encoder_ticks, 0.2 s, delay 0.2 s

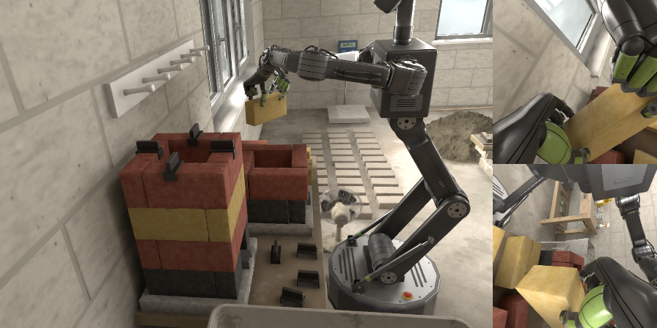R joints 73 42 -60 86 122 -80 -115, 507 -109 359, 40 52 -75, -79 62 1, 31, tips 16 16 124, 15 80 125, 7 45 62, -10 43 56, -22 42 51. L joints 104 18 -100 83 82 -55 30, 577 -22 362, 5 7 -100, -78 63 0, 32, tips 15 -14 124, 15 -78 125, 6 -45 62, -10 -43 56, -22 -42 51. Torso joints 462. Base. Camera 352 1464 813, 17 -88 -44, -99 -16 -7
2881,2528,1365,3022,3436,1136,741,31,16,16,124,15,80,125,7,45,62,-10,43,56,-22,42,51,3234,2256,913,2990,2981,1423,2388,32,15,-14,124,15,-78,125,6,-45,62,-10,-43,56,-22,-42,51,462,0,0,2048

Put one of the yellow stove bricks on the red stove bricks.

2880,2541,1370,3038,3441,1137,744,16,15,47,116,19,49,118,7,45,62,-10,43,56,-21,42,51,3240,2257,914,2998,2980,1418,2394,17,16,-45,116,19,-47,116,6,-45,62,-10,-43,56,-21,-42,51,462,38,35,2189
